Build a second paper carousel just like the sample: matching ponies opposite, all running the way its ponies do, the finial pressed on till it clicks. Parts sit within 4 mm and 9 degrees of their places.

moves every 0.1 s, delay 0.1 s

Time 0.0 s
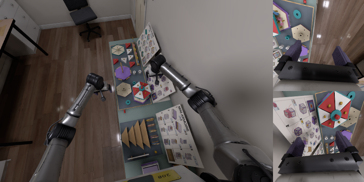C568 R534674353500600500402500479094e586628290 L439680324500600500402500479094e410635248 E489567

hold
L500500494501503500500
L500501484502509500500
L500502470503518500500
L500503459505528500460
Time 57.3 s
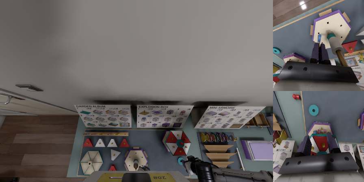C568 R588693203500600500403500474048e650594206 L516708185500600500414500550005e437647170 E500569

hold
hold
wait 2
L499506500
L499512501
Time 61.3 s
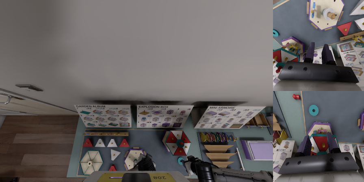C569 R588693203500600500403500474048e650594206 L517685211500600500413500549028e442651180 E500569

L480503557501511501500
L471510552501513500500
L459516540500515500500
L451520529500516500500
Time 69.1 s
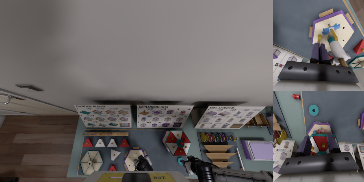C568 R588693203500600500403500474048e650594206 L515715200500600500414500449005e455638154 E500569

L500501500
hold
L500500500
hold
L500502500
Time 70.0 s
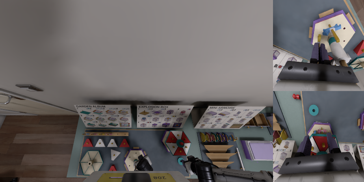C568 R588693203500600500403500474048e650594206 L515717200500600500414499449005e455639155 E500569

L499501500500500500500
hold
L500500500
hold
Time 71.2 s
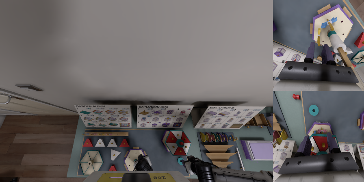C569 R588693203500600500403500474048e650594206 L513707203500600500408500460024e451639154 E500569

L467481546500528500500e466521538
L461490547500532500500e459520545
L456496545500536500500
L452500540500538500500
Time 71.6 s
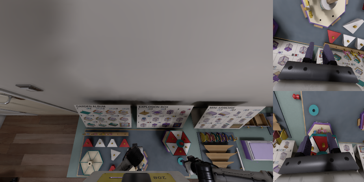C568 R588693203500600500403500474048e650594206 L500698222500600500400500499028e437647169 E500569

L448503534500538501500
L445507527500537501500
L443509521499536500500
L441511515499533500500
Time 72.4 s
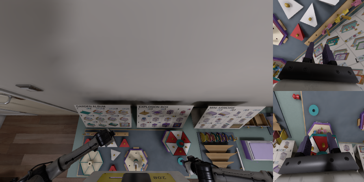C569 R585700203500600500403500474048e647601206 L449712240500600500446500584028e385642196 E500569

L476511499500509500500
L489508499500504500500
L497504500
L500502500500500500500
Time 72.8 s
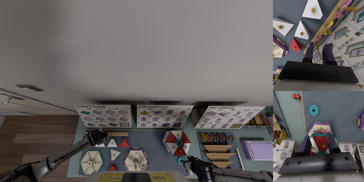C569 R585700203500600500403500474048e647601206 L437716240500600500459500591028e377635198 E500569

hold
hold
hold
hold
L506507503500511500500
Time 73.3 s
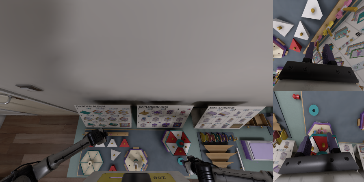C569 R585700203500600500403500474048e647601206 L437717240500600500459500591028e377635198 E500569

L511515506500523500500
L512520506500528500500
L509521504500527500500
L504517502500517500500
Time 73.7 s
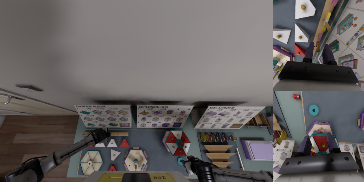C569 R585700203500600500403500474048e647601206 L441724242500600500491500600028e379638203 E500569

L501511501500506500500
L500506499
L500504499500500500472
L500502500
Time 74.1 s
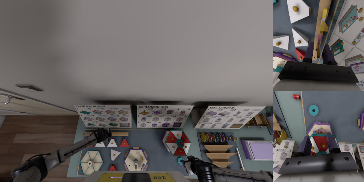C569 R585700203500600500403500474048e647601206 L442728243500600500501500600028e382640205 E500569

hold
hold
hold
hold
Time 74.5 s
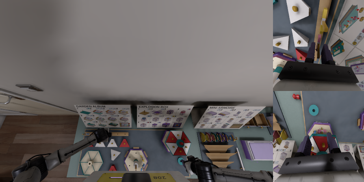C569 R585700203500600500403500474048e647601206 L441728243500600500501500600017e382641205 E500569

hold
hold
hold
hold
L500496500
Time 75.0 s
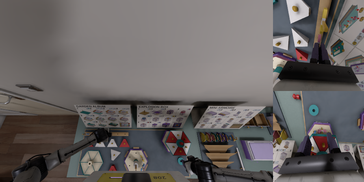C569 R585700203500600500403500474048e647601206 L441728243500600500501500600005e382641205 E500569

L500493500
L500489500
L500485498
L502481487
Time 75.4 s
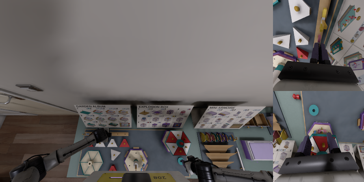C569 R585700203500600500403500474048e647601206 L442725242500600500501500600005e381640205 E500569

L506480474
L510482458
L514485447
L519487441
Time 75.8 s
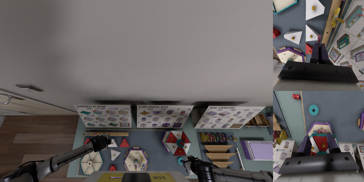C569 R585700203500600500403500474048e647601206 L445717229500600500501500600005e377636200 E500569

L523490442500499500500
L530492446
L535493449
L541494453
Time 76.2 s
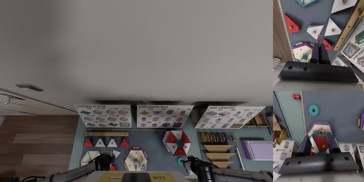C569 R585700203500600500403500474048e647601206 L456712205500600500500500600005e381637186 E500569

L545495457
L550497462
L553498468
L555499473500499500500
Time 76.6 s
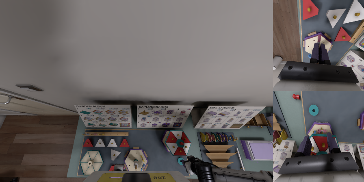C569 R585700203500600500403500474048e647601206 L476711187499600500500500600005e396643173 E500569

L553501477
L544503483
L530505490
L515508495e514506502
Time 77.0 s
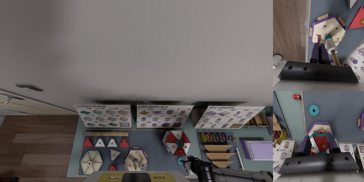C569 R585700203500600500403500474048e647601206 L497711179499600500499500600005e416649165 E500569

L504510498
L500508501
L500505500
L500503500
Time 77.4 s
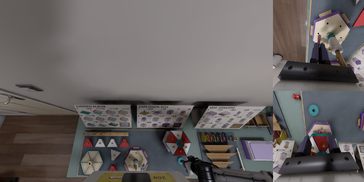C568 R588693203500600500403500474048e651594206 L503708178499600500499500600005e424643167 E500569

hold
hold
hold
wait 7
L501507500
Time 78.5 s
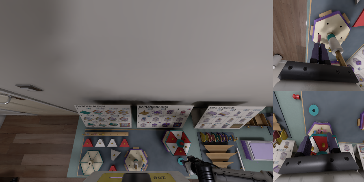C568 R588693203500600500403500474048e650594206 L502708178500600500499500600005e424643167 E500569

L501513501
L500513501
L499510500
L499508500
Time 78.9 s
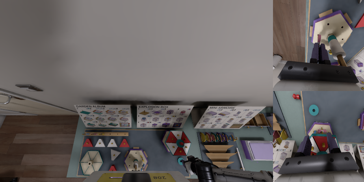C568 R588693203500600500403500474048e650594206 L502713178499600500499500600005e425644168 E500569

L501506500
L500504500
L500502500
hold
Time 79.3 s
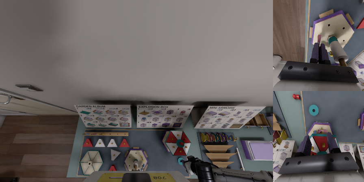C568 R588693203500600500403500474048e650594206 L503715178500600500499500600005e425644168 E500569

hold
L500500500
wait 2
L500502500
L500504500
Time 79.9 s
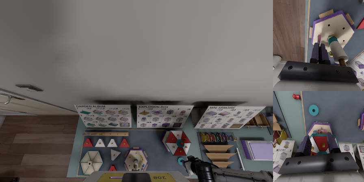C568 R588693203500600500403500474048e650594206 L503715178500600500499500600005e425645168 E500569

L500505500
L500504500500501500519
L500503500
hold
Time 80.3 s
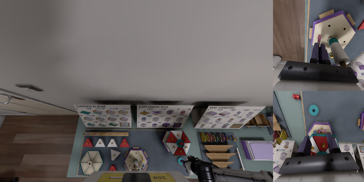C568 R588693203500600500403500474048e650594206 L503717178500600500500500600005e426645169 E500569

hold
hold
hold
hold
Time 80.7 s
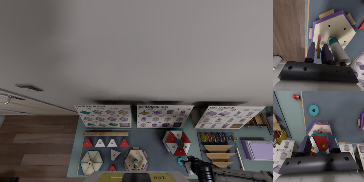C568 R588693203500600500403500474048e650594206 L503717178500600500500500600024e426645169 E500569

L500497500
L500493500
L499484500500499500500
L496475501500498500500
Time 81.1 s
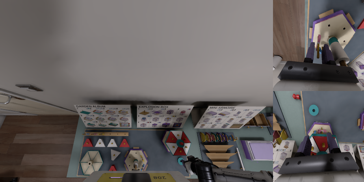C568 R588693203500600500403500474048e650594206 L503716178500600500500500600024e425645169 E500569

L486464503500497500500
L474456505500496500500
L459460509500495500500
L449469513500495500504
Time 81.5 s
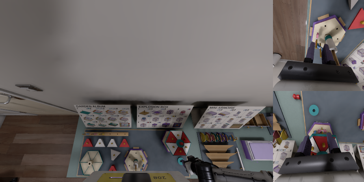C568 R588693203500600500403500474048e650594206 L497701179500600500496500600024e417641165 E500569

L442480518500494500500
L440489522500493500500e444474518
L441496527500492501500e447473524
L443501532500492501500
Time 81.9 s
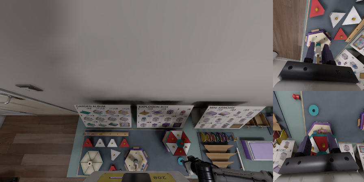C569 R588693203500600500403500474048e651594206 L473691186500600500487500599028e395630169 E500569

L447506535500492500500
L450510539500492500500
L454512544501492500500
L458514547501492500500
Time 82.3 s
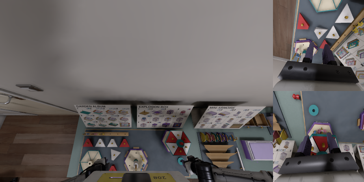C569 R585700203500600500403500474048e647601206 L444701203500600500473500596028e370624183 E500569

L462517549500493500500
L466518551500494500500
L470519551500495501500
L474520550500496501500
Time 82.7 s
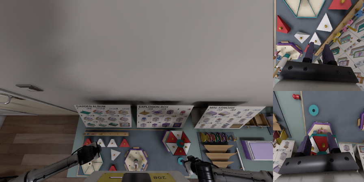C569 R585700203500600500403500474048e647601206 L430708222500600500464500593028e365621191 E500569

L481518540500497500500
L488515527500498500500
L494510513500499500500
L498506504
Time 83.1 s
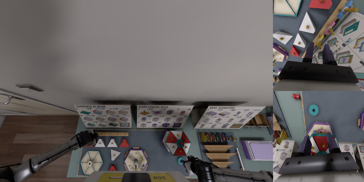C569 R585700203500600500403500474048e647601206 L421715239500600500460500592028e366624199 E500569

hold
hold
hold
L500500500
hold
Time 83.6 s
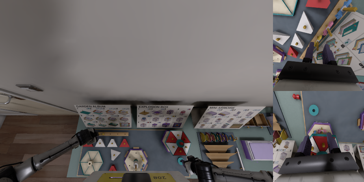C569 R585700203500600500403500474048e647601206 L420717240500600500460500592028e367624200 E500569

hold
L506507503500512500500
L512515506500524500500
L513520506500529500500
L509521504500528500500
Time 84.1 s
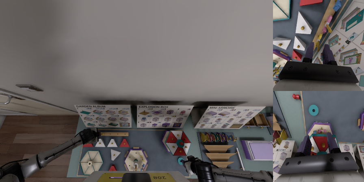C569 R585700203500600500403500474048e647601206 L424722242500600500487500599028e370629203 E500569

L504517502500518500500
L501511501
L500507500
L500504500500500500472
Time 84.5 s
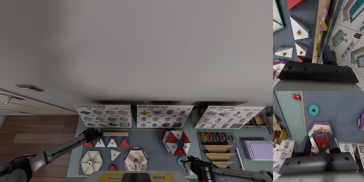C569 R585700203500600500403500474048e647601206 L425728243500600500503500600028e372632206 E500569

hold
hold
L500500500
hold
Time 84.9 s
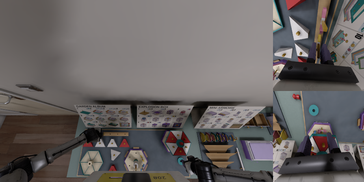C569 R585700203500600500403500474048e647601206 L425728243500600500503500600011e373632206 E500569

hold
hold
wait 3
L500497500
L500493500
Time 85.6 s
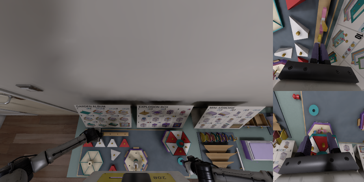C569 R585700203500600500403500474048e647601206 L425728243500600500503500600005e373632206 E500569

L500488500
L501485499
L507482493500503500500
L516480485500507500500
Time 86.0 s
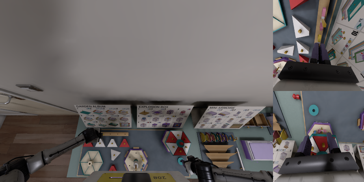C569 R585700203500600500403500474048e647601206 L425723242499600500504500600005e371630205 E500569

L528481474500511500500
L537484466500514500500
L541488461500518500500
L541490461500520500500
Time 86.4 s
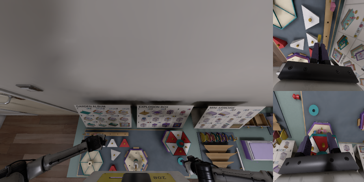C569 R585700203500600500403500474048e647601206 L438715230500600500522500598005e371630202 E500569

L542492461499523499500
L542493461499524500500
L542494460500525500500
L543496460500524500500
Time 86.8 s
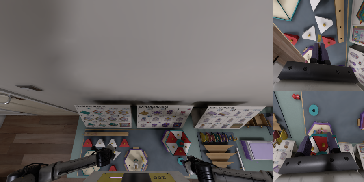C569 R585700203500600500403500474048e647601206 L457712213500600500554500584005e379638198 E500569

L543497460500523500500
L542498460500520500500
L540499461499517499500
L538501464499514499500
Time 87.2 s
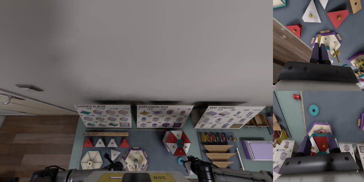C569 R585700203500600500403500474048e647601206 L477711194500600500580500560005e397649192 E500569

L530503473500510500500
L520505481500507500500
L509508490
L502510497500501500500
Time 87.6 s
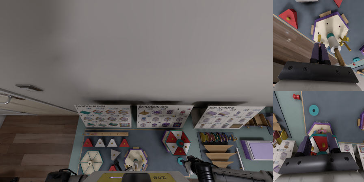C569 R585700203500600500403500474048e647601206 L486712185500600500586500551005e405653190 E500569

L500508500
L500505501
L500503501
hold
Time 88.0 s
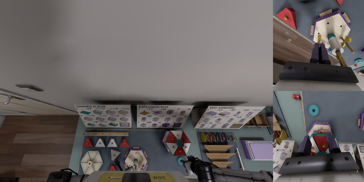C569 R585700203500600500403500474048e647601206 L487715185500600500586500551005e406654190 E500569

hold
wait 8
L501507500
L501512500500501500500
L501513501
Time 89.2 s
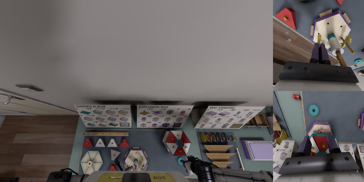C569 R585700203500600500403500474048e647601206 L487717185500600500586500551005e407654190 E500569

L500511500
L500508500
L500505500
L500504500
